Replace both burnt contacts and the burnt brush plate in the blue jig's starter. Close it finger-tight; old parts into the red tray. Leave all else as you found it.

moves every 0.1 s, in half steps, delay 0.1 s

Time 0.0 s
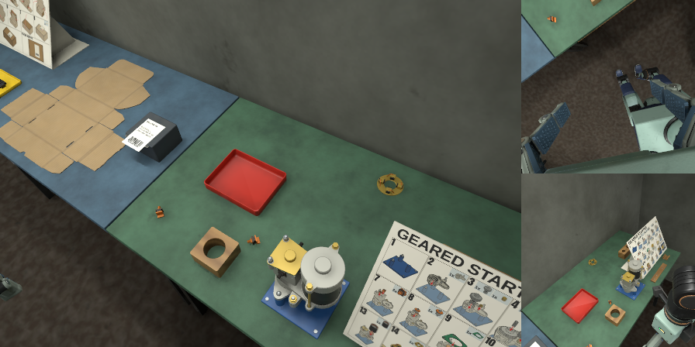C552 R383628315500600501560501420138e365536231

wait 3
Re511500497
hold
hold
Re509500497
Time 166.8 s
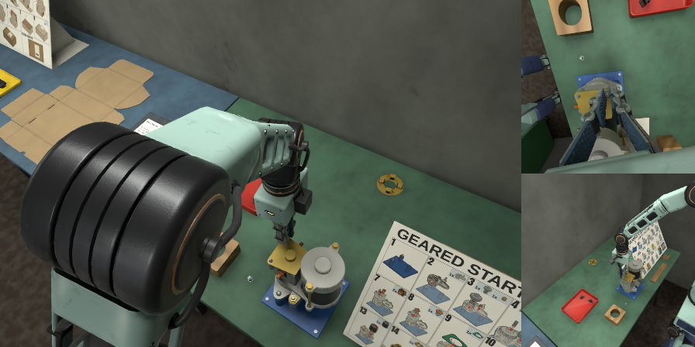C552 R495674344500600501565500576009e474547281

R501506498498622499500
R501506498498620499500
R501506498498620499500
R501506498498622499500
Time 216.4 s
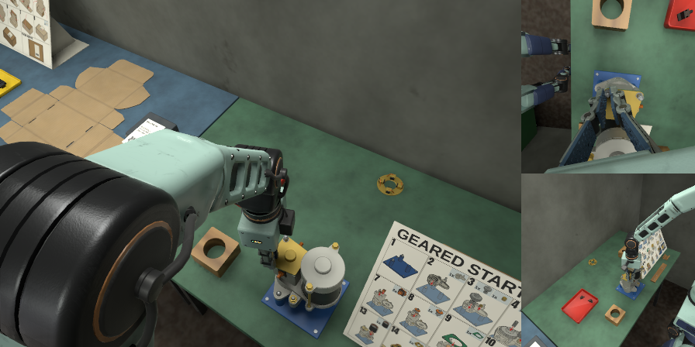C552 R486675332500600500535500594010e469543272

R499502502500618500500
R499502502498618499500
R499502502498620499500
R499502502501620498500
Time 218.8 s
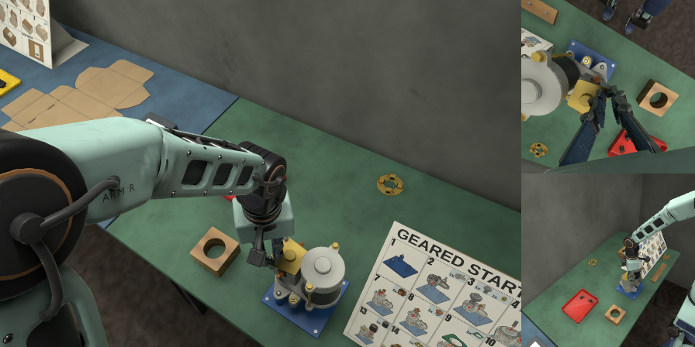C552 R487675332500600500401500486018e453543280

R500500500
R500500500500484500500
R500500500500446500500
R500500500500410500500
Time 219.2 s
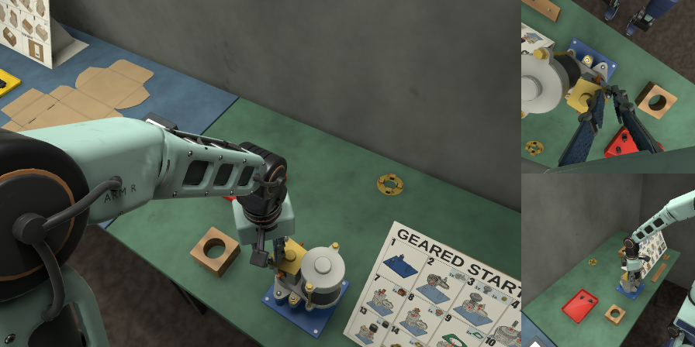C552 R486675332500600500405500468017e454543280

R500500500500392500500
R500500500500384500500
R500500500501382503500
R500498500501380503500
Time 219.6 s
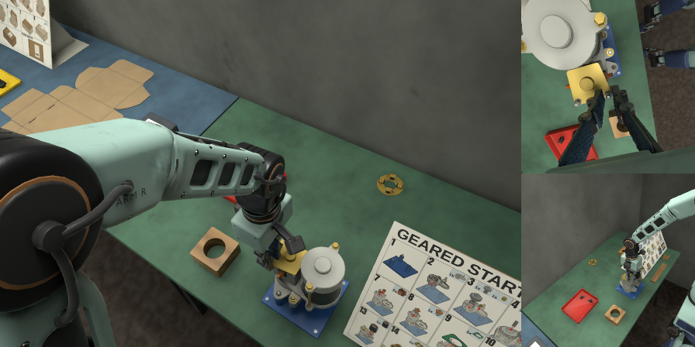C552 R486675332500600500461500408017e457543278

R500498500500380500500
R500500500500380500500
R500502500499380502500
R500500500499382502500
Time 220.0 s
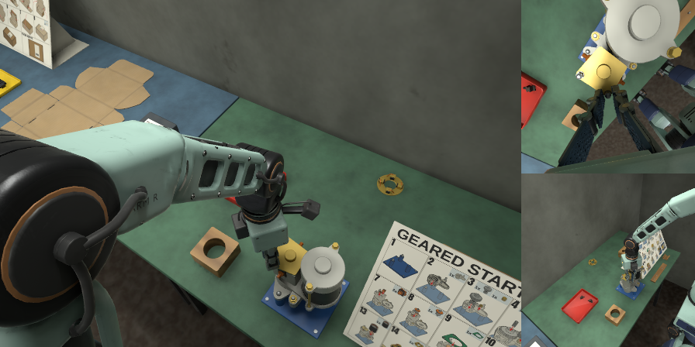C552 R486675332500600500548500412017e460543277

R500500500502380501500
R500500500502380501500
R500500500499382502500
R500500500499382502500
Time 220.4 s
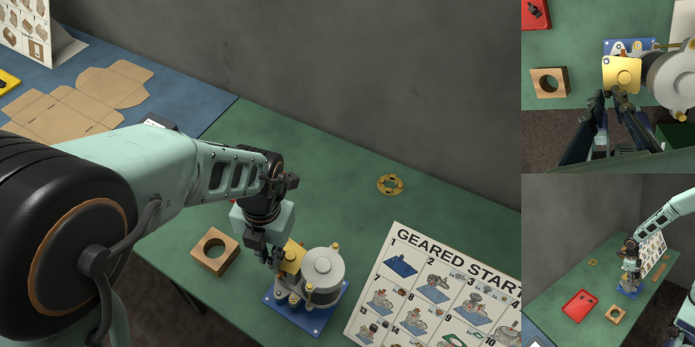C552 R486675332500600500596500472017e463542275

R500500500500382500500
R500500500500382500500
R500500500499382502500
R500500500501382503500
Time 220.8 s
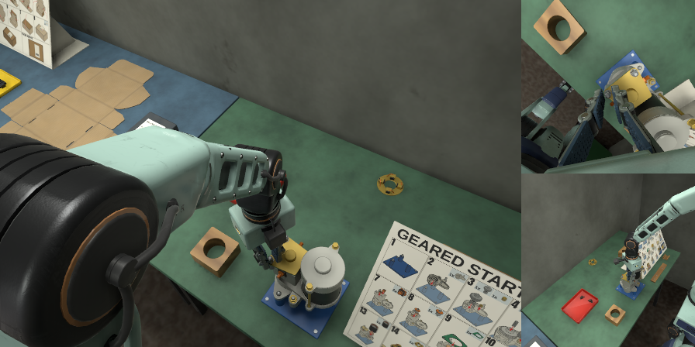C552 R486675332500600500575500566017e467543274

R500500500502382501500
R500500500502380501500
R500500500500382500500
R500500500500384500500
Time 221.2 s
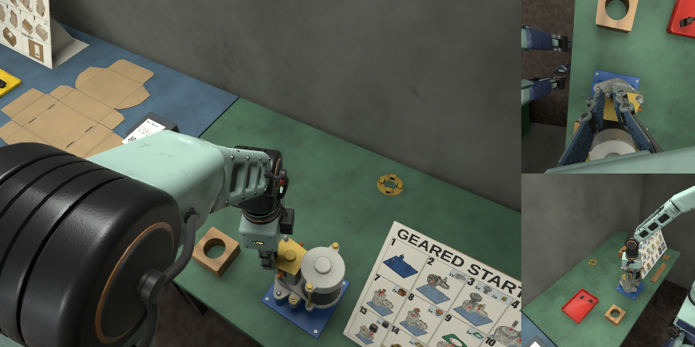C552 R486675332500600500495500600017e471543272

R499500502499392502500
R500500500499414502490
R502500501500456500500
R500500500500488500500
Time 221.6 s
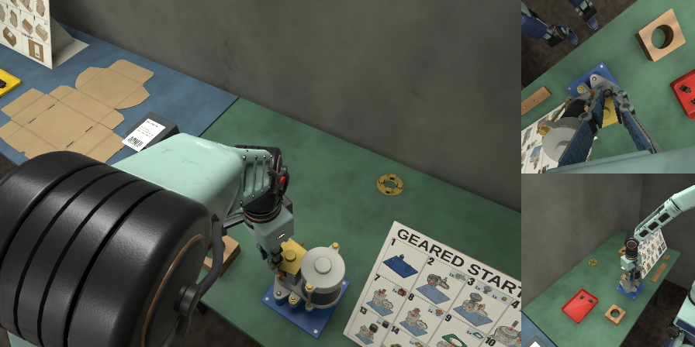C552 R487675333500600500439500579010e474544271

hold
hold
hold
R500500500500516500500
R500500500500554500500
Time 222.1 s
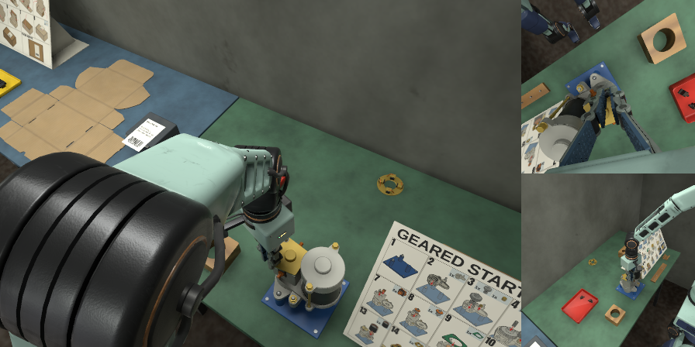C552 R487675333500600500439500579009e474544271

R500500500501590498500
R498500499501608498500
R500502500500618500500
R500502500500620500500
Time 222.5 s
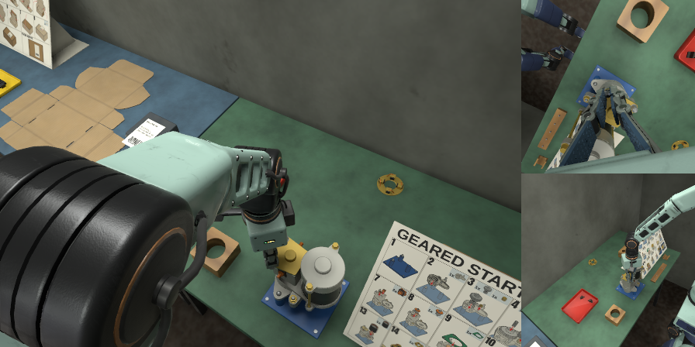C552 R487675332500600500502500600009e470543272

R499502502498620499500
R499502502498620499500
R499502502498618499500
R499502502501618498500
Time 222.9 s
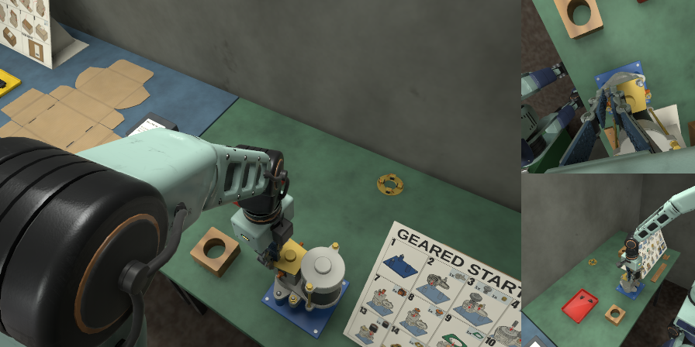C552 R486675332500600500580500560009e466543274

R499502502501620498500
R501502503500620500500
R501502503500618500500
R501502503498620499500
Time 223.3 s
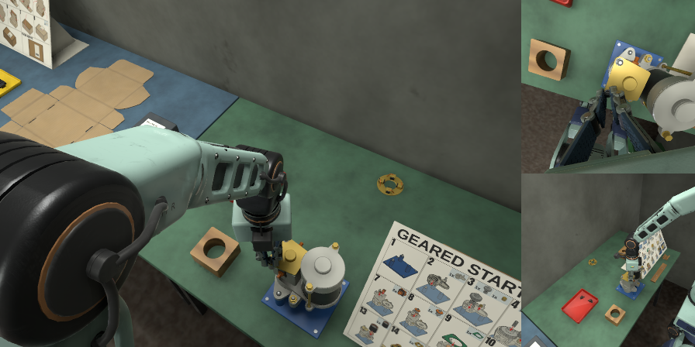C552 R486675332500600500597500475009e463542275

R501502503498620499500
R501502503501618498500
R504502501501618498500
R504502501499618497500
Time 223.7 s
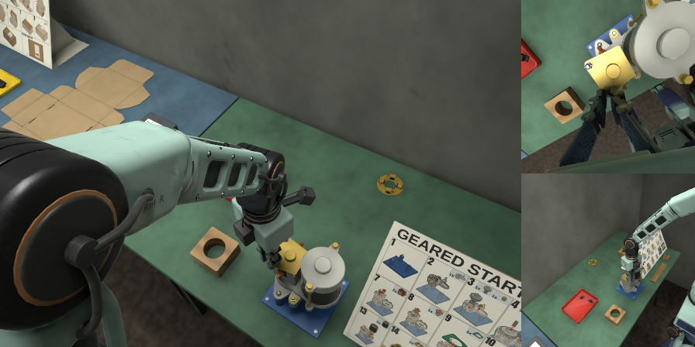C552 R486675332500600500541500409009e459542277

R504502501499618497500
R504502501501620498500
R504502499501622498500
R503502499499620497500
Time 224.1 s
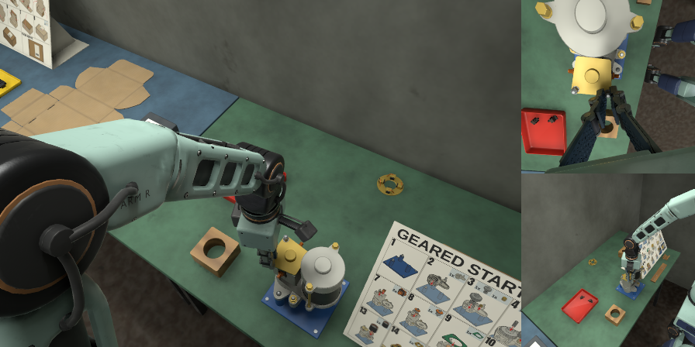C552 R486675333500600500454500411009e456543279

R503502499498614499500
R503502499500608500500
R503502499499586497500
R503502499499546497500
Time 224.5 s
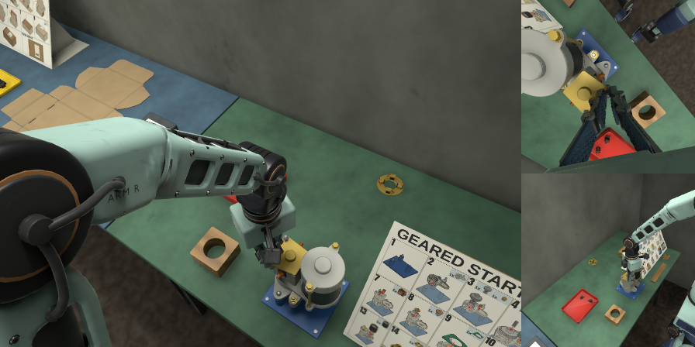C552 R486675333499600501404500474009e453543280

hold
R503502499500502500500
hold
R500500500
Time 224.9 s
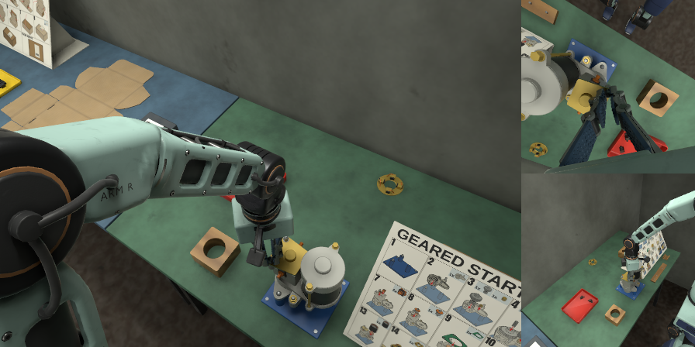C552 R486675333500600500401500487009e453543280

hold
hold
hold
R500500500500500500507
hold
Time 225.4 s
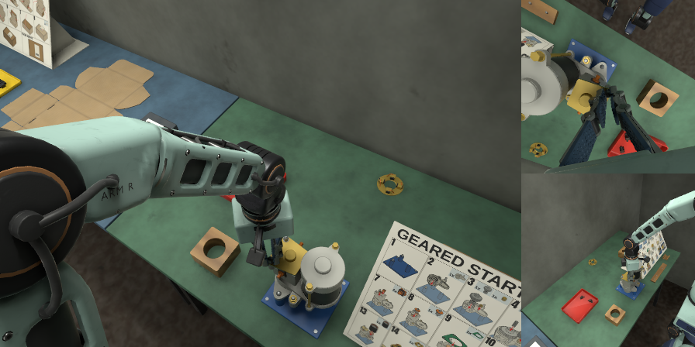C552 R486675333500600500401500486011e453543280

hold
hold
R500500500500490500500
R501502498500452500500
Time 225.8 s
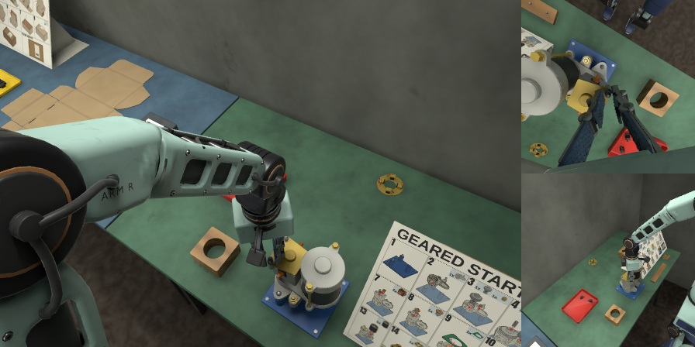C552 R486675333500600500401500484017e453543280

R503502499500416500500
R503500499500394500500
R500500500499386502500
R498500499499382502500
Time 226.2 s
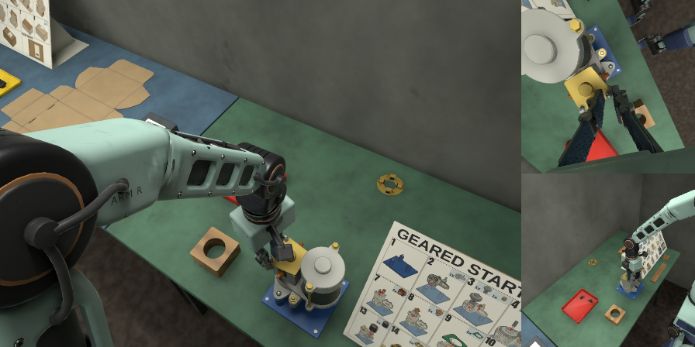C552 R487675332500600500438500422017e456543279

R500500500501380503500
R500500500501382503500
R500500500500382500500
R499500502500382500500
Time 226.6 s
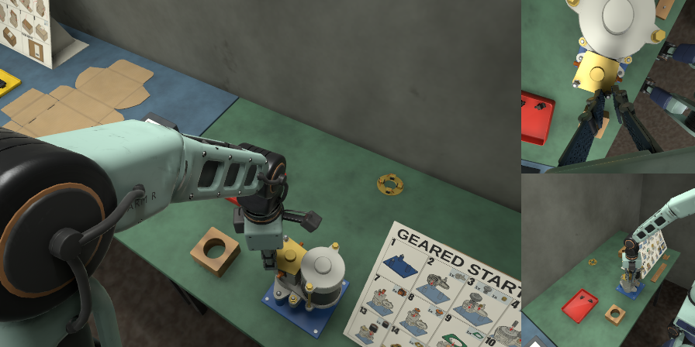C552 R486675332500600500522500403017e459543277

R500500500499380502500
R500500500501380503500
R500502500501380503500
R500500500500380500500
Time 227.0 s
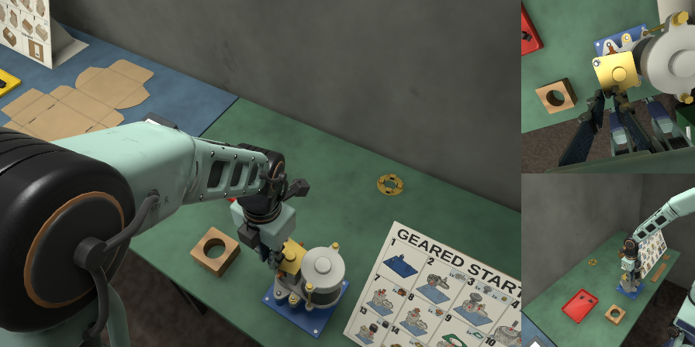C552 R486675333500600500585500447017e462543276

R499500502500380500500
R500500500500380500500
R501500498501380503500
R500500500501380503500
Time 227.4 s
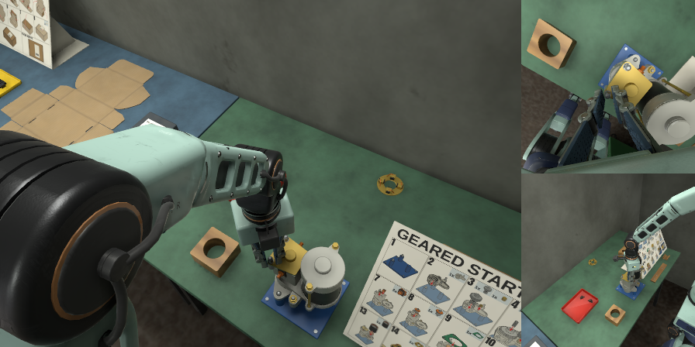C552 R486675332500600500590500544017e466543274

R502500501500382500500
R500500500500380500500
R500502500500380500500
R500502500499382502500
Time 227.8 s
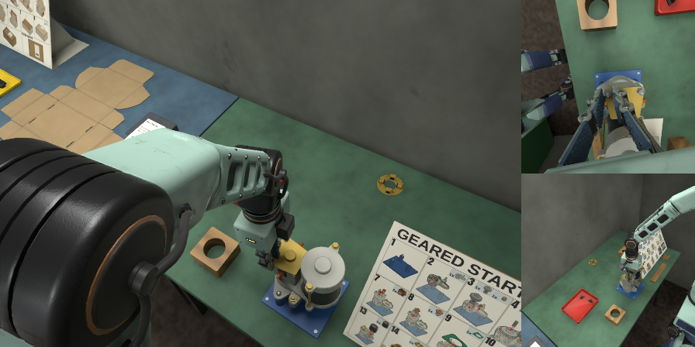C552 R487675332500600500522500598017e469543273

R498500499499382502500
R499500502501388503500
R500500500502406501483
R500500500502448501500
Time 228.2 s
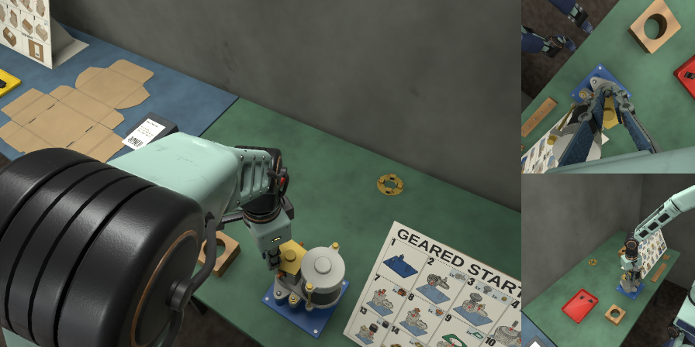C552 R487675333500600500444500583015e474544271

hold
R500502500500498500500
R500502500500506500500
R500502500498528499500
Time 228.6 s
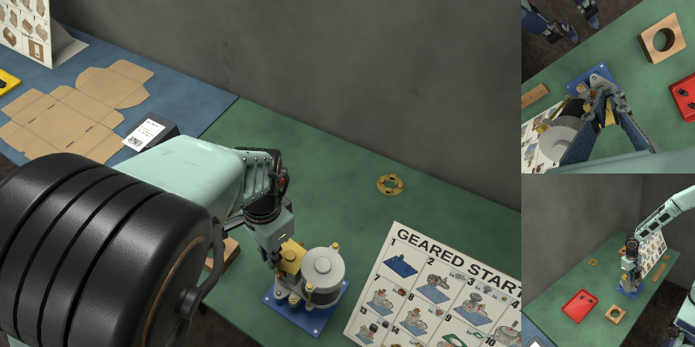C552 R486675333500600500439500579009e474544271

R500502500498554499500
R500502500500584500500
R500502500500608500500
R500502500498618499500
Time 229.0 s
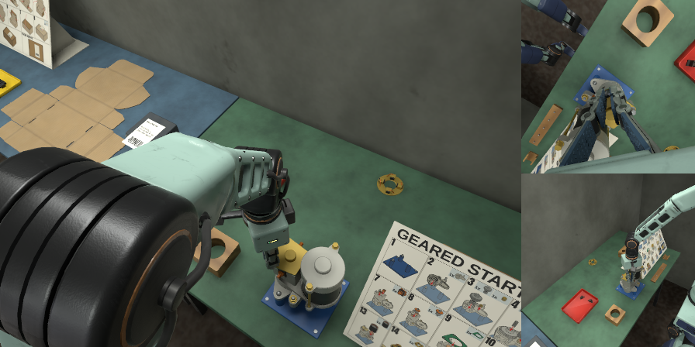C552 R487675332500600500493500600009e471543272

R500502500498618499500
R500502500499616497500
R499502502499618497500
R499502502498618499500
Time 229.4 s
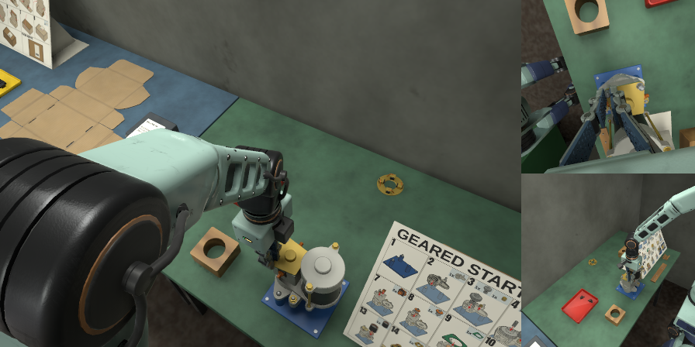C552 R486675332500600500572500569009e467543274

R499502502500616500500
R499502502500618500500
R501502503500616500500
R501502503501618498500
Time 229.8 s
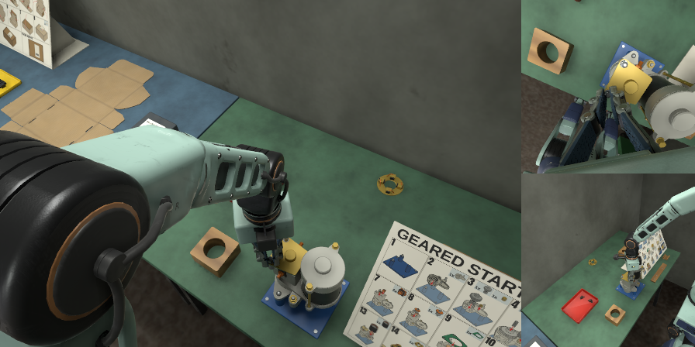C552 R486675332500600500599500489009e464543275

R501502503499620497500
R501502503498618499500
R502502501500612500500
R502502501501590498500
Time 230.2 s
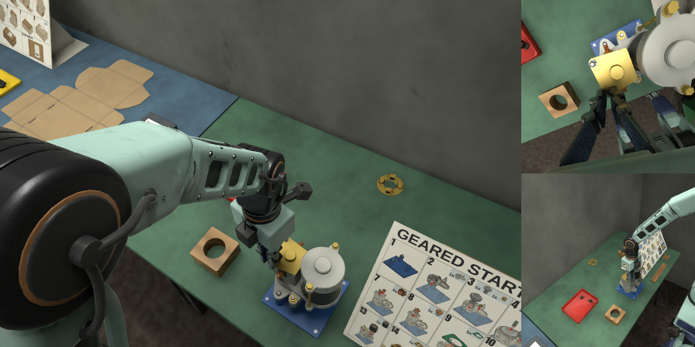C552 R486675332499600500556500417009e461543277

R502502501501572498500
R502502501501560498500
R502502501498556499500
R502502501498556499500
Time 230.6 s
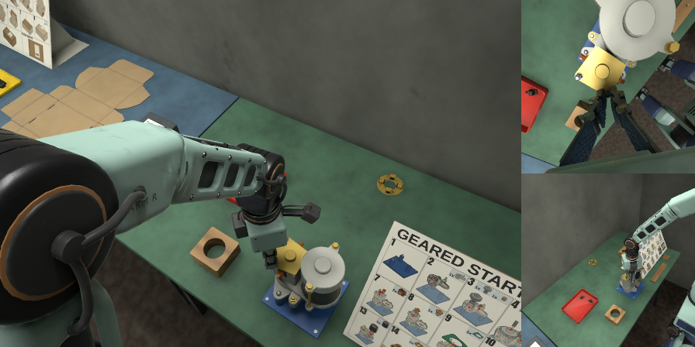C552 R486675332500600500511500401009e459543278

R502502501501556498500
R502502501501556498500
R502502501500552500500
R502502501500532500500
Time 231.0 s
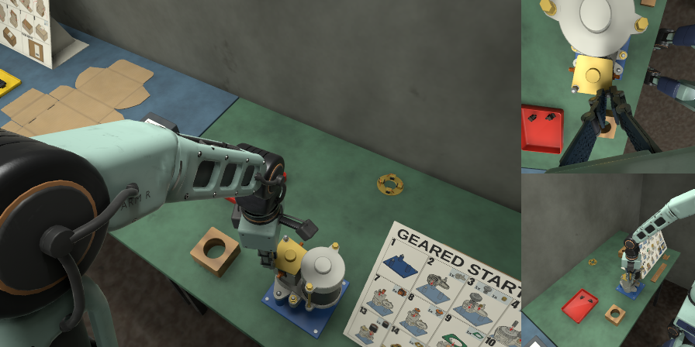C552 R486675333500600500472500404009e457543278

hold
hold
R503502499500502500510
R503502499500502500508
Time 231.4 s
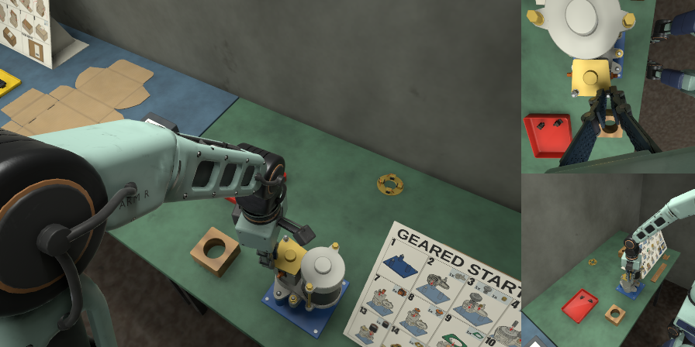C552 R486675333500600500467500406010e457543278

hold
hold
hold
hold
R502488501
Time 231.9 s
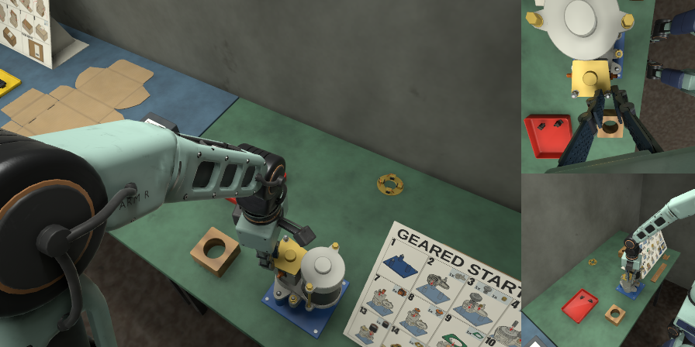C552 R486675332500600501466500406017e457543278

R504474499498502499500
R509464492498512499503
R516458482500528500500
R529444469500546500500
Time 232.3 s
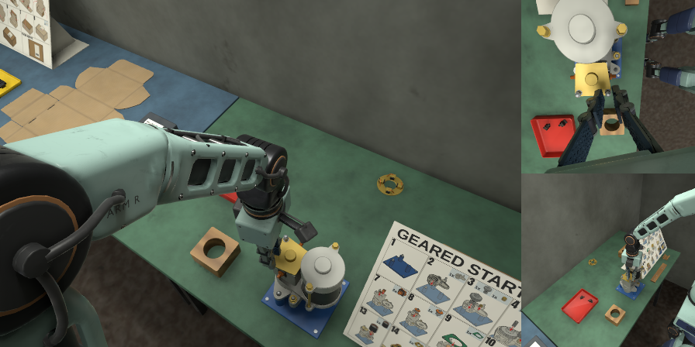C552 R488668331500600500457500410021e456541273

R541438456500560500500
R551448447500566500500
R554468442498566499500
R550488449498556499500
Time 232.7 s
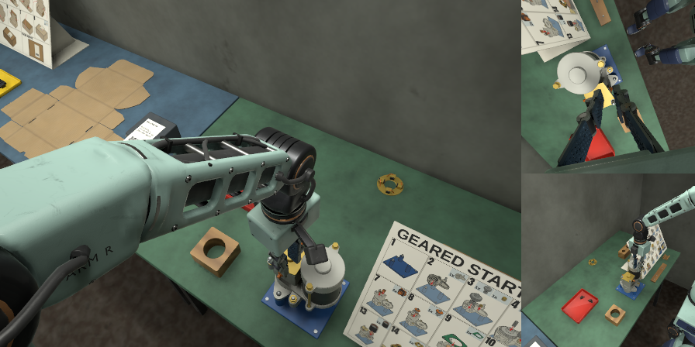C552 R497657321500600501424500435021e454538264

R538500460498542499500
R522508476498524499500
R511512491498510499500
R503510497
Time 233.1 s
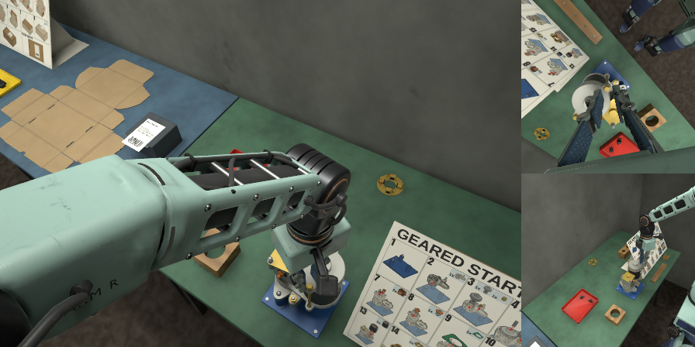C552 R505658314500600500409500458021e455538261

hold
R500500500
hold
hold
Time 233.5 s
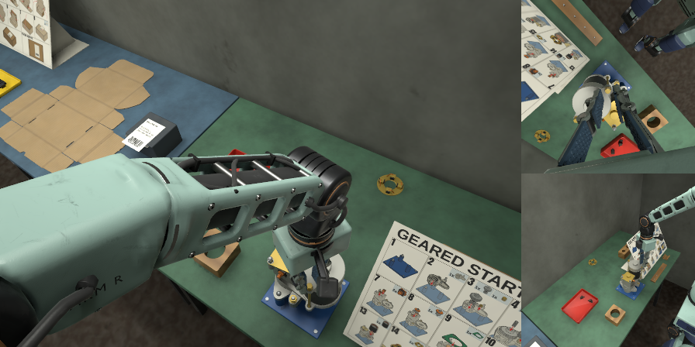C552 R505659314500600500409500458021e456538262

hold
R500510500
R500518500500502500500
R502522501
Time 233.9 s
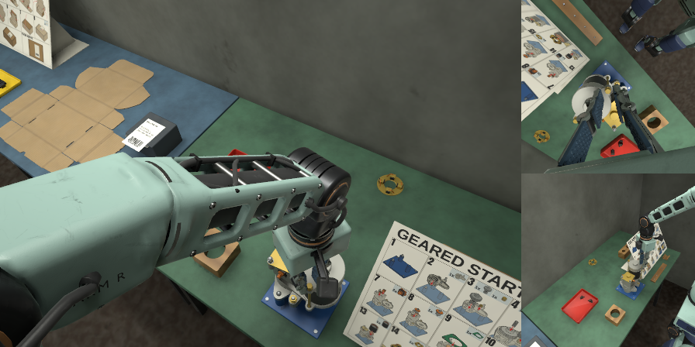C552 R505660314500600500409500458021e456538263

R500520500
R500512500
hold
hold
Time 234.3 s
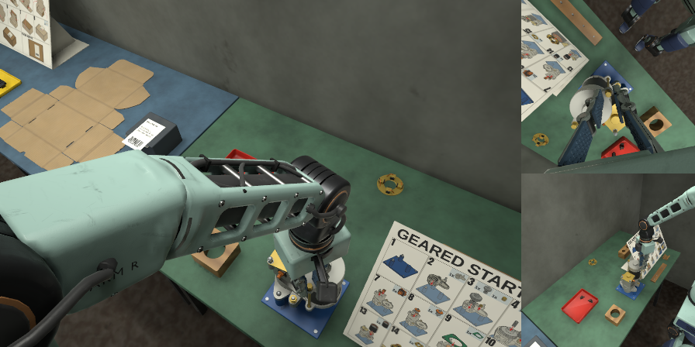C552 R505663314500600500409500459020e457539265

R500500500500500500486
hold
hold
hold
hold
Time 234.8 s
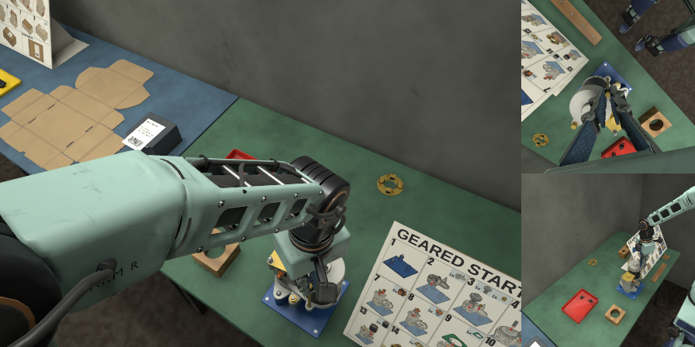C552 R505663314500600500409500459009e457539265

hold
R500500500501496498500
R500500500500474500500
R500500500500450500500
R500500500502420501500
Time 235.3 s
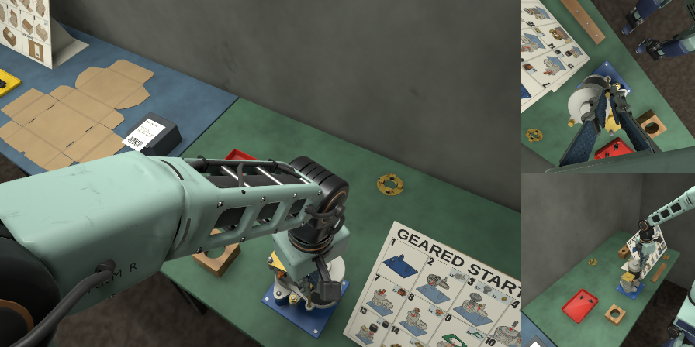C552 R505663314500600500418500442009e457539265

R500500500502396501500
R500500500499388502500
R500500500499384502500
R500500500500384500500
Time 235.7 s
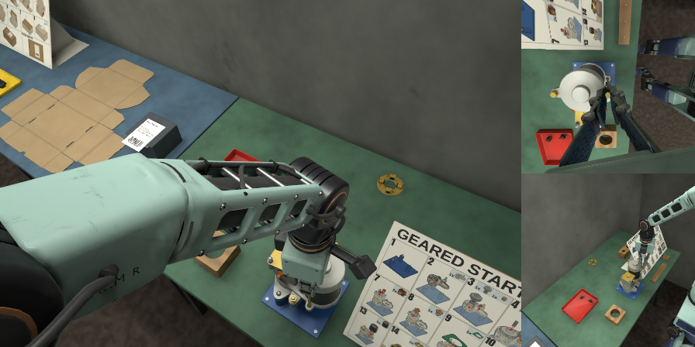C552 R505663314500600500487500401009e458539264

R500500500500384500500
R500500500499384502500
R500500500499382502500
R500500500502384501500
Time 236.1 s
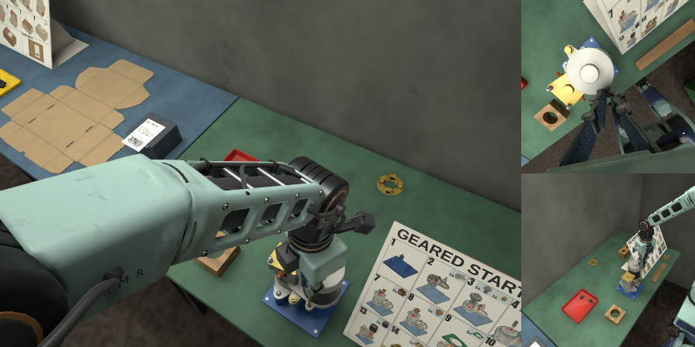C552 R505663314500600500567500426009e458539263

R500500500502384501500
R500500500499386502500
R500500500499384502500
R500500500500384500500
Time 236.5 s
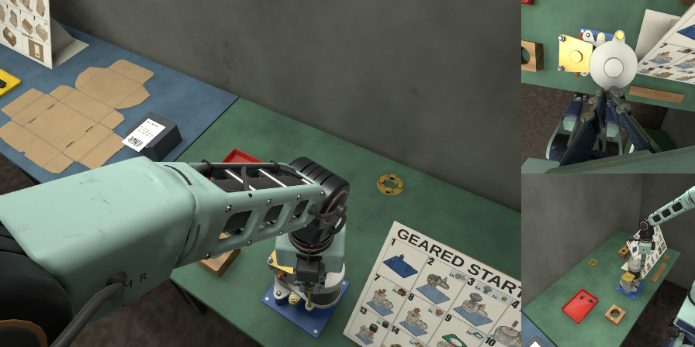C552 R505663314500600500600500504009e459539263

R500500500502382501500
R500500500502384501500
R500500500500384500500
R500500500500384500500
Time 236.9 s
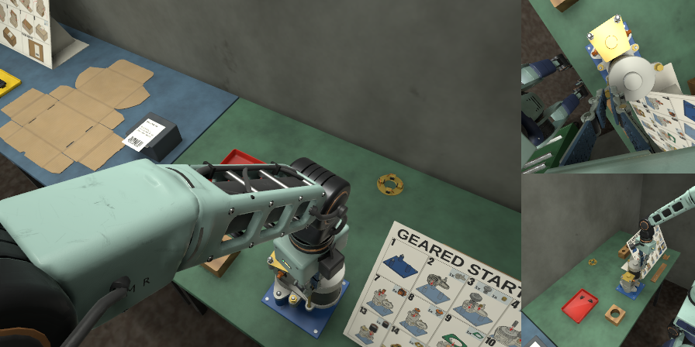C552 R505663314500600500560500580009e460538262

R500500500500384500500
R500500500500384500500
R500500500500390500500
R500500500501408503500
